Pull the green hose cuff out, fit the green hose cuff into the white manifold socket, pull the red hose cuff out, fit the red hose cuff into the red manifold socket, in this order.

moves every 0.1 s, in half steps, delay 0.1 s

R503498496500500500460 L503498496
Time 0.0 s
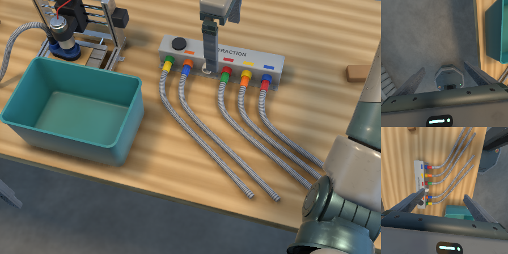C560 R508681403500600500464500407128e592621390 L402693305500600500536500593128e416638222

R501502496500498502460 L501498496
R502508502500492502460
R501518510497482506460
R502530516495472509460
R503540521494464513483
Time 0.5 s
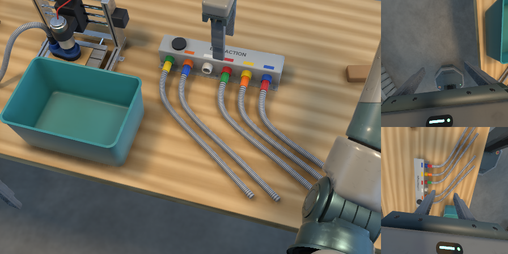C560 R508683404499600499468499405058e593624391 L401693305500600500536500593128e416638222

R505546523494460513500
R503548523494458513500
R503548523494458513500
R501548522496458514500
R503546523496458514500
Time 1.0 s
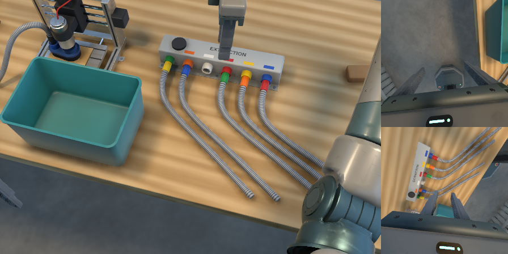C560 R508694410489599491500491400041e597643400 L401693305500600500536500593128e416638222

R503546523494458513500
R505546521494458511500
R505548521494458513500
R505548521496460514500
R505548521494460513500
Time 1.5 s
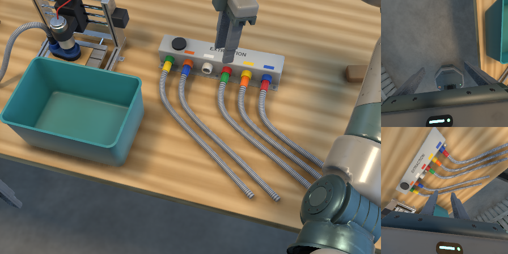C560 R509704415484597483530488405041e600658404 L401693305500600500536500593128e416638222

R505546521496458514500
R505546523494458513500
R505546523494458513500
R505546523494458513500
R505548521496458514500
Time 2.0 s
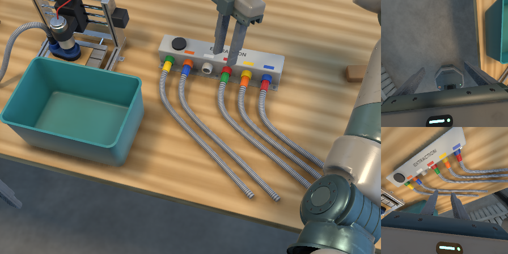C560 R509716421481594471562489422041e600663405 L401693305500600500536500593128e416638222

R507546521496458514500
R507546521494460513500
R507546521494460513500
R507548521494458513500
R507546521496458514500
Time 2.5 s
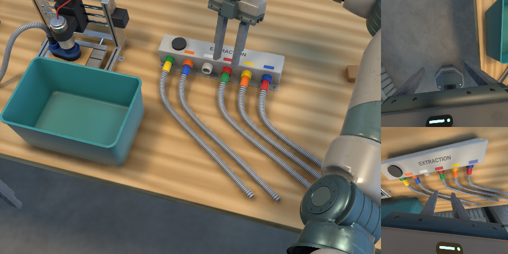C560 R510725426482590461582492443041e596669408 L401693305500600500536500593128e416638222

R507544521496460514500
R508538517496466512500
R506530513497472508500 L503498496
R505518509497482506500
hold
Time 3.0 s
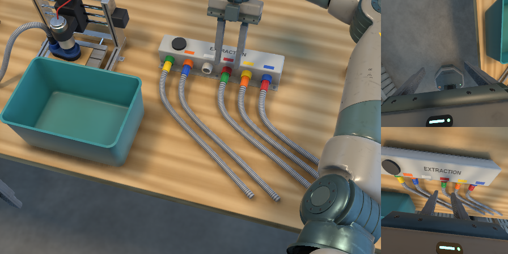C560 R512736431486587452596499471041e590677411 L402693305500600500536500593128e416638222

R502502500
R503498496502498500500
hold
hold
R500498498
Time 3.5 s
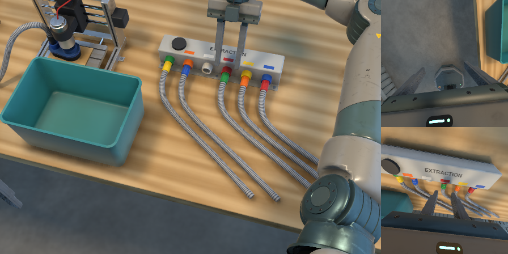C560 R512736431487587452596500473041e589678411 L402693305500600500536500593128e416638222

hold
hold
R503496496
R503494494
hold
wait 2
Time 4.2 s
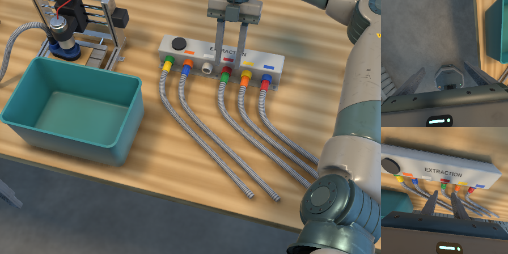C560 R512736431486587452596500473041e589678411 L402693305500600500536500593128e416638222

R497510493500502500500
R494524489
R490546482
R489562480500502500500
R491568478
R493560481
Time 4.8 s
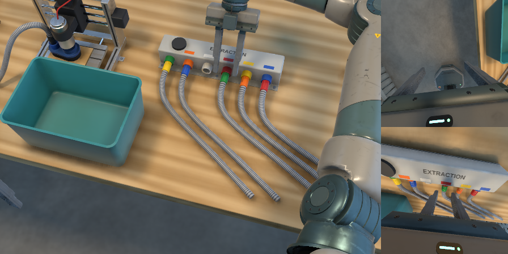C560 R511741429486586452596500473041e589679411 L402693305500600500536500593128e416638222

R498540486
R499522492
hold
hold
hold
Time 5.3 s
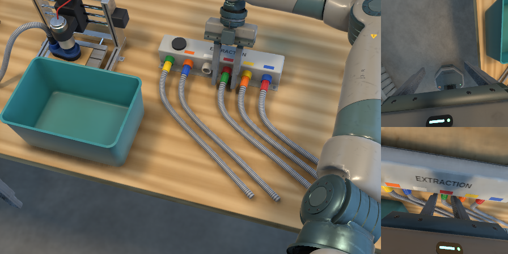C560 R509752427486586452596500472041e588680411 L402693305500600500536500593128e416638222

R501498496500500500460
R501498496500500500460
R503498496500500500479
hold
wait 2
R499498490
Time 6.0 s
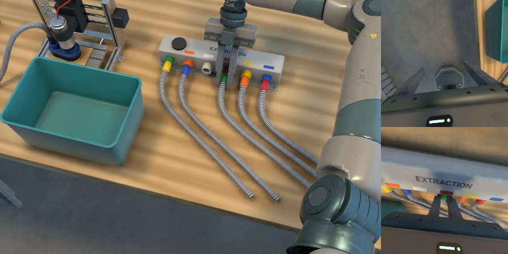C560 R509752426486586452596500472019e588680411 L401693305500600500536500593128e416638222

R497498481
R494498471
R491496462
R483496463
R476496474 L501498494
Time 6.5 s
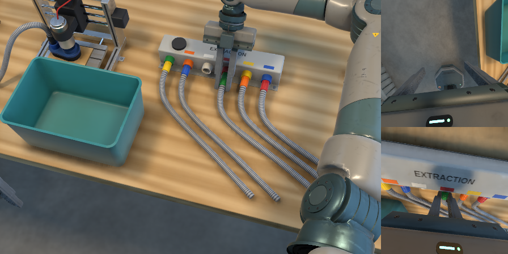C560 R509752424486587452596500472019e589678411 L402693306500600500536500593128e416638222

R454498497
R439500513
R437500519 L502498500
R445498514
R467496507 L501498494
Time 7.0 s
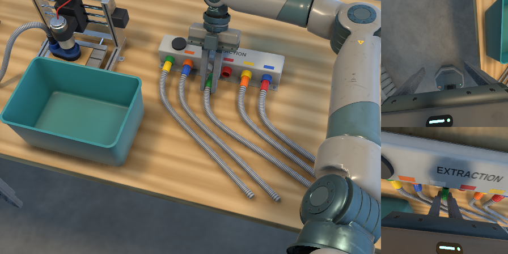C560 R497753424486586451596500472019e582688413 L402693306500600500536500593128e416638222

R484496502
hold
hold
hold
R501498504
R502496510
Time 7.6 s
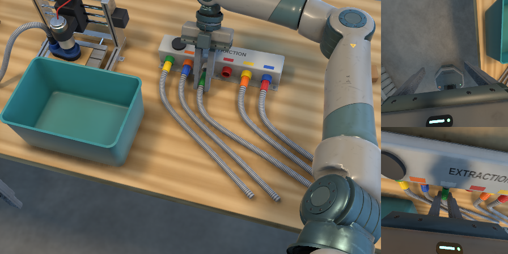C560 R494752424486586452596500472019e577692414 L402693305500600500536500593128e416638222

R506496517
R507496519
R509498522
R509498524
R508498527
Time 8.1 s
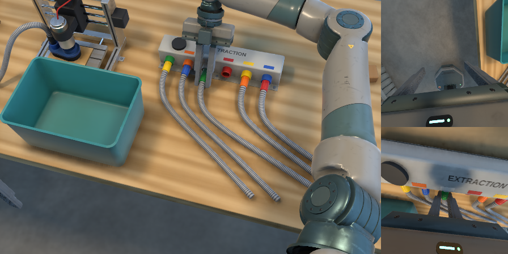C560 R495752428486586451596500472019e576693414 L402693305500600500536500593128e416638222

R508498527
R508498527504502501500
R508498527
R502498510 L502498500
R500498500
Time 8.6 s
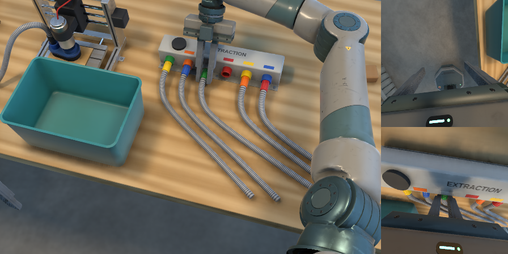C560 R496752430486586450596499472019e574694414 L401693305500600500536500593128e416638222

R499498496
R499498494
hold
R501496494 L501498494
L501498496
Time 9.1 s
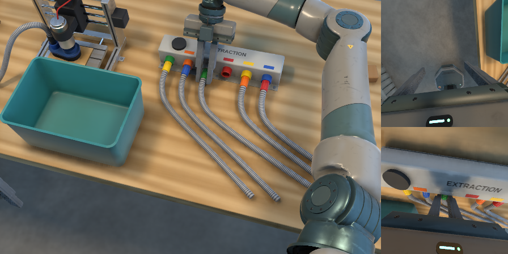C560 R496752431485586452596500471019e576693414 L402693306500600500536500593128e416638222

hold
hold
R501496494500500500523
hold
hold
hold
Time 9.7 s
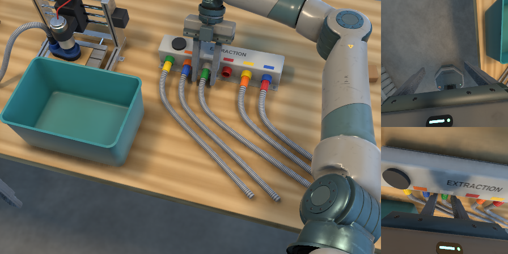C560 R495752430486586452596500471042e576693414 L401693305500600500536500593128e416638222

R502490500 L502498498
R503476505
R511452508
R525426510
R552426504
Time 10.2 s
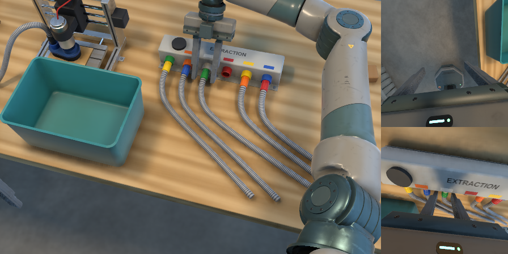C560 R496749431486586452596500471042e576692414 L402693305500600500536500593128e416638222

R585452486
R612484470
R625500462e603380461 L503498496
R625502460e592386455
R621504461
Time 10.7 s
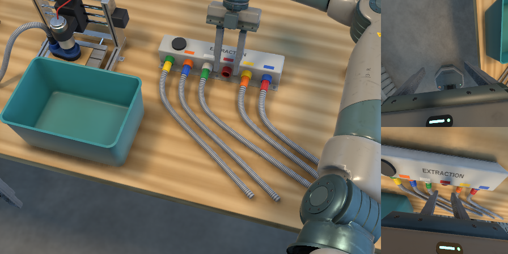C560 R514740428486587452596500471042e592674410 L402693305500600500536500593128e416638222

R606504465
R587504472
R559500480
R534500489
R515498494
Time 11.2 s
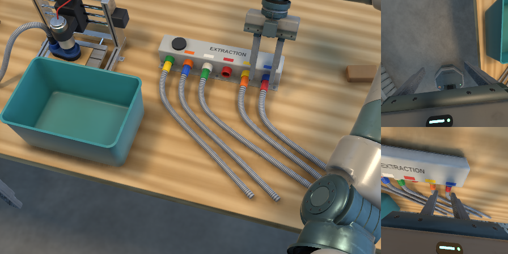C560 R535742422485587452596500471042e606657400 L402693305500600500536500593128e416638222

hold
L501498496
hold
hold
R501514492502498500500
R500530488
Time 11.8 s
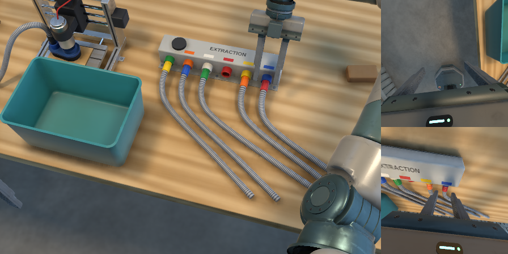C560 R537742422485586452596500471042e607656400 L402693305500600500536500593128e416638222

R498548484
R496554483
R498544488
R499528490
hold
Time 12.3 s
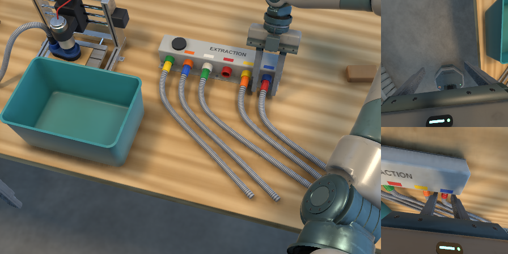C560 R536752419486587452596500472042e606658401 L401693305500600500536500593128e416638222

hold
hold
R500498498500500500460
R500498498500500500460
R500498498500500500460
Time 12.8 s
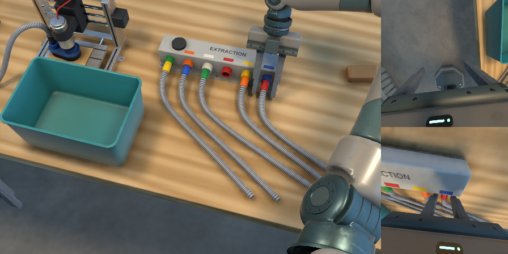C560 R536753419486587452596500472024e606659401 L401693305500600500536500593128e416638222

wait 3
R499498492
R496496483
R494496473
R491494462
R490484460
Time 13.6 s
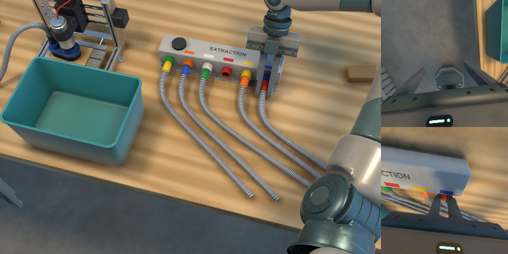C560 R536753418486587453596500472019e606658401 L402693306500600500536500593128e416638222

R486468470 L501498494
R471440492
R448426509 L502498500
R416440522
R393472529
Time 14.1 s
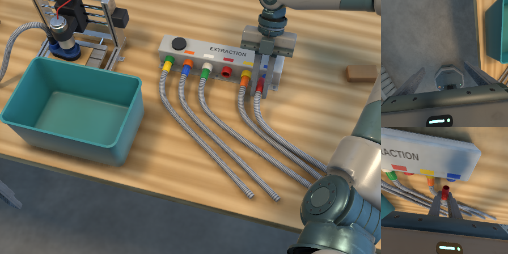C560 R530744414486587453596500472019e606657400 L402693305500600500536500593128e416638222

R388512530
R401542526
R435558517
R467560507
R490542502
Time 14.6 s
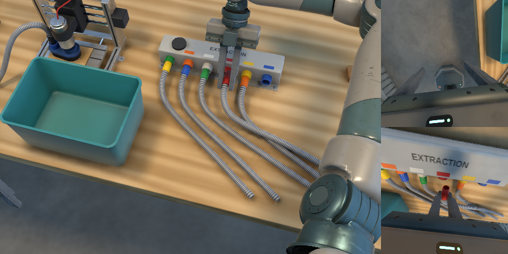C560 R509747420486586452596500472019e592675410 L401693305500600500536500593128e416638222

R498522500
L503498496
hold
hold
hold
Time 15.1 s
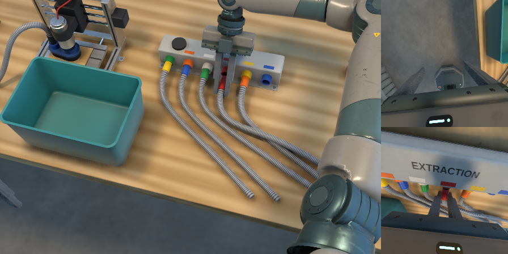C560 R507753421486587452596500472019e590678411 L402693305500600500536500593128e416638222

R502498502
R505498507
R506498515
R507496519
R509496522
R509496524
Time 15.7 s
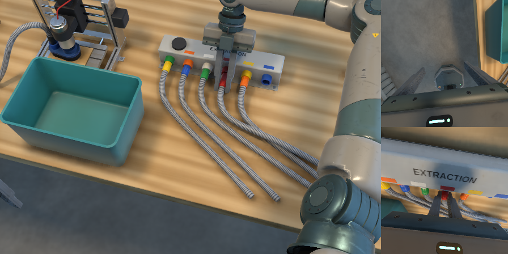C560 R508753423486587452596500472019e589679411 L402693305500600500536500593128e416638222

R510498526
R510498528
R510498528
R508498525504500499500
R505498509 L502500500
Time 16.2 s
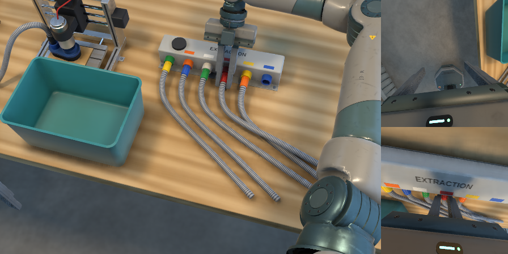C560 R509753426486586451596500472019e588680411 L401693305500600500536500593128e416638222

R500498498
R499498494
R499498492
L501498496
hold
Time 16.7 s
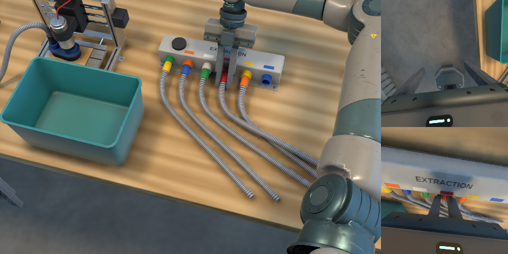C560 R509753426486587452596500472019e588680411 L402693306500600500536500593128e416638222

R501498492
hold
hold
R501498492500500500523
hold
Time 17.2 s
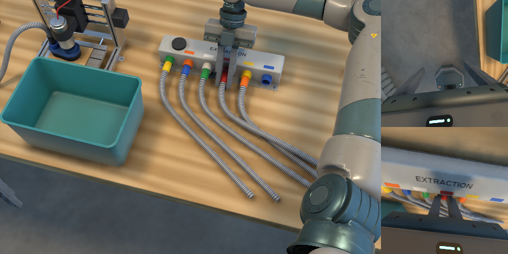C560 R509753426486587453596500472019e589679411 L401693305500600500536500593128e415638222

hold
hold
R502496500 L502498498
R502484502
R503464507
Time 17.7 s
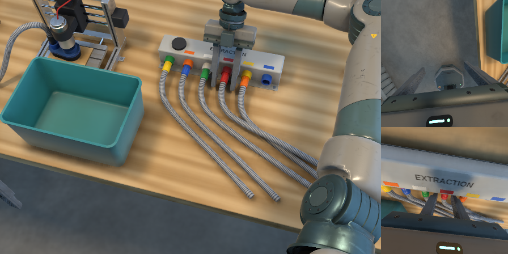C560 R509753426486587452596500472042e589679411 L401693305500600500536500593128e415638222

R506434513
R508408517
R511388508
R512384488 L502498498
R513396451
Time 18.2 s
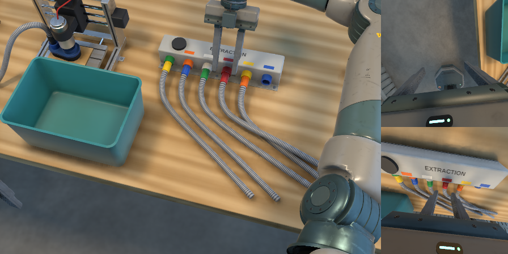C560 R510736429486587453596500472042e589678411 L401693305500600500536500593128e415638222

R512414421
R510434406
R507448410
R506462430
R505476452
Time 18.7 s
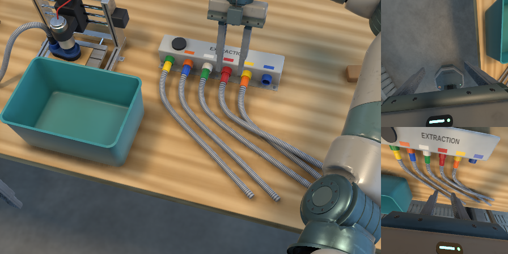C560 R512721415487588454596500472042e597668407 L402693305500600500536500593128e415638222

R502486474
hold
hold
hold
hold
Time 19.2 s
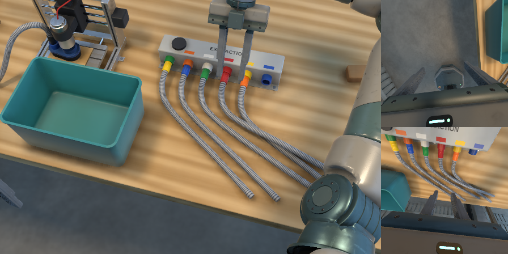C560 R512718409486587453596500472042e599666406 L402693305500600500536500593128e416638222

hold
R502498498
hold
hold
hold
